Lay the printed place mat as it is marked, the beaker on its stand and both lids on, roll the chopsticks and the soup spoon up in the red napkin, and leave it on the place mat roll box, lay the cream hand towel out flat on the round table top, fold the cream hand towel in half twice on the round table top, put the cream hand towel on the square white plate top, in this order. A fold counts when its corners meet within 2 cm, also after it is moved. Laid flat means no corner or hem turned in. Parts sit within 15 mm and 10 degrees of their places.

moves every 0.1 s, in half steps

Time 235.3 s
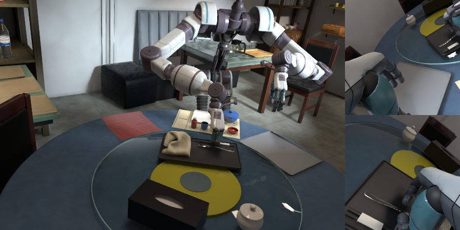C526 R567680560500600501488501401009t524536632i526577635m509554592e479610657 L650644616500600500504500600077t521491653i530394655m506394655e744620704

R497518495t500501501i500502501m500500501
R499518498i500501500e502502499
R500518500
R500518500
R500518500
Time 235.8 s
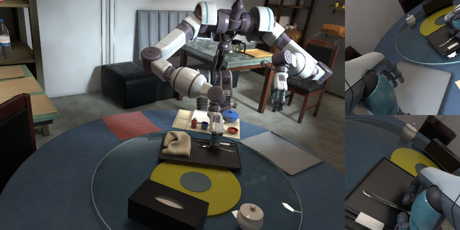C526 R567684559500600500488500401009t524537633i526579635m509554593e480611657 L650644616500600500504500600077t521491653i530394655m506394655e744620704

R500518500
R500512500
R500508500
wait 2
Rt500502500i500499500
Rt500505500i500495501
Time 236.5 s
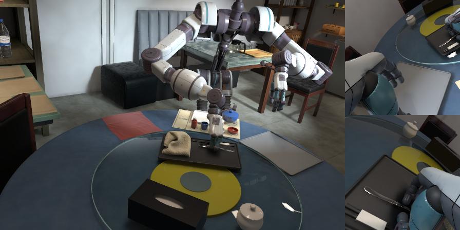C526 R567687559500600500488500401008t524537633i526579635m509554593e481612657 L650644616500600500504500600077t521491653i530394655m506394655e744620704

hold
Rt500504500i501495501
Rt500503500i501495500
Ri501495500
Rt500503500i500495500
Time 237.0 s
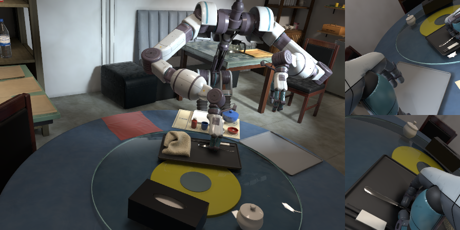C526 R567687559500600500488500401000t524543634i528570635m509554593e481612657 L650644616500600500504500600077t521491653i530394655m506394655e744620704

Rt500504500i500496501
Rt500500499i499500500
Rt500502498i500499499m500500498
Rt501503498i501497498m500499496
R500502500t501503498
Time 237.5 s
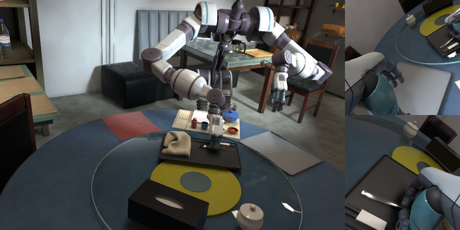C526 R567687559500600500488500401000t524545633i528568635m509554591e481612657 L650644616500600500504500600077t521491653i530394655m506394655e744620704

Rt501504499m500500496
Ri500497499m500500496
Rm500500496
Rt500503499i500497499m500500496
R500498500t500502499m500500496
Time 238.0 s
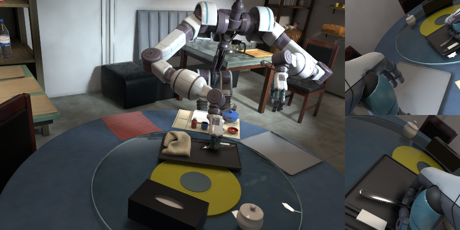C526 R567687559500600500488500401000t525548632i528565634m509554584e481612657 L650644616500600500504500600077t521491653i530394655m506394655e744620704

R500494500m500500496
R500488500t500502499i500498499m500500497
R500484500m500501497
R500480500
R500480500m500502499
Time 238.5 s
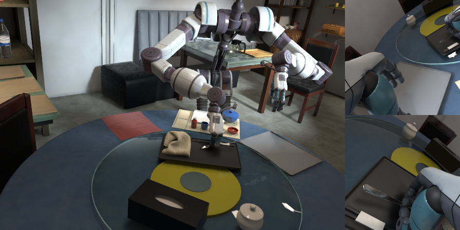C526 R567684559500600500488500401000t525548632i528565634m509555579e480611657 L650644616500600500504500600077t521491653i530394655m506394655e744620704

R500480500
R500482500
R500482500
R500486500
R500492500
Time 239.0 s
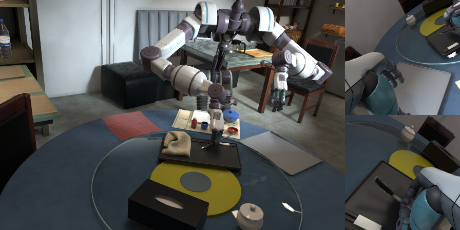C526 R567680559500600500488500401000t525548632i528565634m509556579e479610657 L650644616500600500504500600077t521491653i530394655m506394655e744620704

R500496500
hold
hold
hold
R500504500e499494498
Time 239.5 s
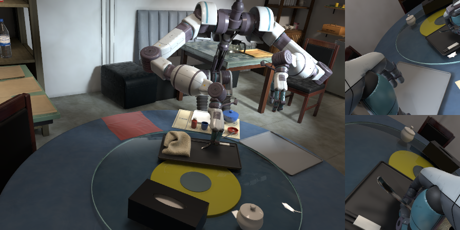C526 R567679559500600500488500401000t525548632i528565634m509556579e479610657 L650644616500600500504500600077t521491653i530394655m506394655e744620704

R500508500
R500514500
R500518500
R500518500
R500518500
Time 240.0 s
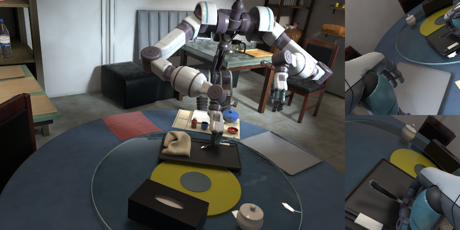C526 R567683559500600500488500401000t525548632i528565634m509556579e480610657 L650644616500600500504500600077t521491653i530394655m506394655e744620704

R500518500
R500520500
R500516500
R500512500
R500504500
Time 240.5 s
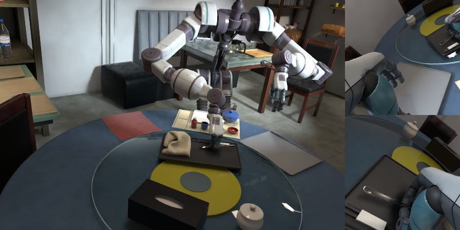C526 R567687559500600500488500401000t525548632i528565634m509556579e481612657 L650644616500600500504500600077t521491653i530394655m506394655e744620704

hold
hold
hold
Rt500501500i500499500m500499501
Rt500495501i499506501m500499506
Rt499489502i498513501m500500507
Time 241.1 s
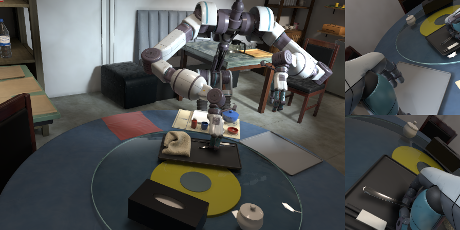C526 R567687559500600500488500401000t525547632i528566634m509555581e481612657 L650644616500600500504500600077t521491653i530394655m506394655e744620704

Rt500488501i498515501m500499510
Rm500500504
Rm500499506
Rt500499500
hold
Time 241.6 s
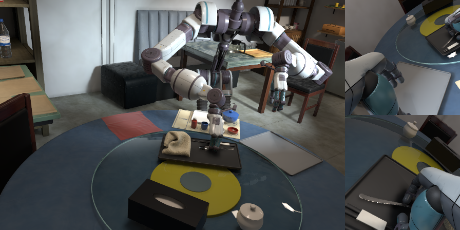C526 R567687559500600500488500401011t524535633i526581635m509554592e481612657 L650644616500600500504500600077t521491653i530394655m506394655e744620704

hold
hold
R500494500i500501500
R500486500
R500472500
R500462500i500499500
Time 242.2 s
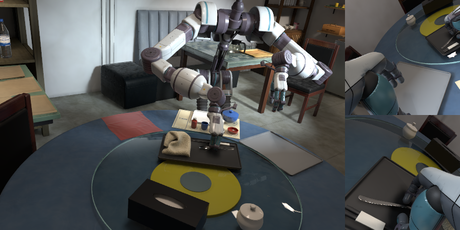C526 R567684559500600500488500401012t524535633i526582635m509554593e480611657 L650644616500600500504500600077t521491653i530394655m506394655e744620704

R500454500e491476494
R500458500
R500466500
R500478500502500499500
hold
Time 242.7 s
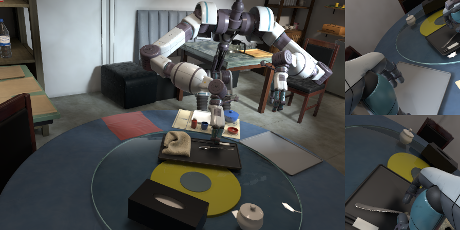C526 R567675559500600500488500401011t524535633i526581635m509554593e478607656 L650644616500600500504500600077t521491653i530394655m506394655e744620704

hold
R500500500
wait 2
Rt500499501i500502502m500500501
Rt500492510i499512512m499502514
Rt500476518i500530519m498514538
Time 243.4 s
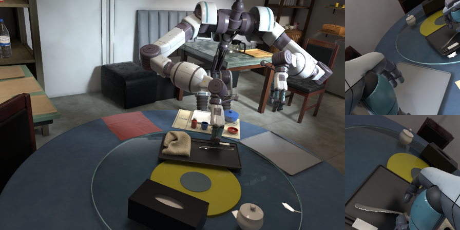C526 R567674559500600501488501401021t524530640i525590645m508554602e478607656 L650644616500600500504500600077t521491653i530394655m506394655e744620704

Rt501464518i502540515m497548556
Rt499465509i505532505m498571544
Rt498476501i504514499m499560520
Rt497489498i503506499m500529503
Rt498494498m500510499
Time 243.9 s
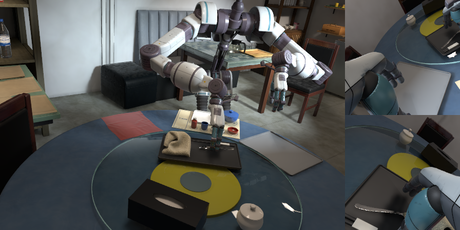C526 R567674559500600501488501401118t522488653i530628654m506627655e478607656 L650644616500600500504500600077t521491653i530394655m506394655e744620704

hold
Ri500501500
hold
hold
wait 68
Rt500507501i500499500m500498500
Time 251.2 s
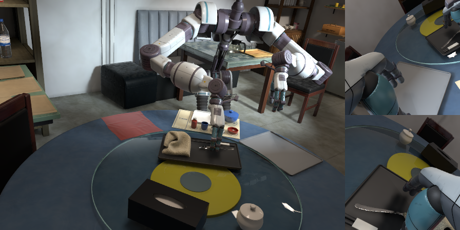C526 R567674559500600501488501401119t521486652i530629654m505630654e478607656 L650644616500600500504500600077t521491653i530394655m506394655e744620704

R500500500500498500500t500510502i500495501m500495500
R502502499500496500500t500512501i500493501m500492500
R502502499500496500500t500511500i500491500m500490500
R502502499500496500500t500511500i500490500m500489500
R500502500500494500500t500511500i500490500m500489500
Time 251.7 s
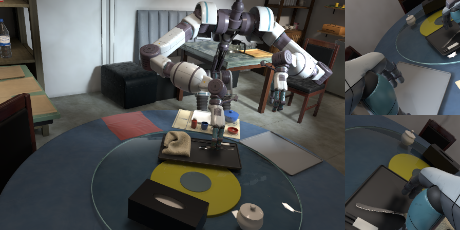C526 R567675559500600500491500400091t522505653i530616655m506616654e478607656 L650644616500600500504500600077t521491653i530394655m506394655e744620704

R499502498500494500500t500511500i500490500m500489500
R499502498500494500500t500511500i500490500m500490500
R502502499500494500500t500511500i500490500m500490500
R500502500500494500500t500510500i500489500m500489500
R500500500500494500500t500509500i500489500m500489500
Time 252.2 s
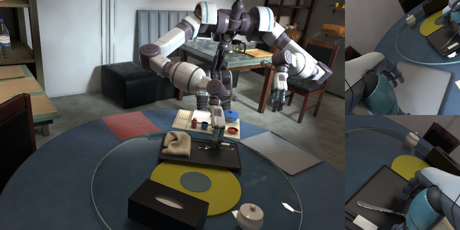C526 R567675559500600501496501400057t522521653i530599655m506599654e478607657 L650644616500600500504500600077t521491653i530394655m506394655e744620704

R499500498t500508500i500489500m500489500
R501502497500496500500t500508500i500489500m500489500
R502502499500494500500t500508500i500489500m500489500
R502502499500494500500t500501500i500497500m500497500
R502500499499494498500t500502499i500497499m500499499
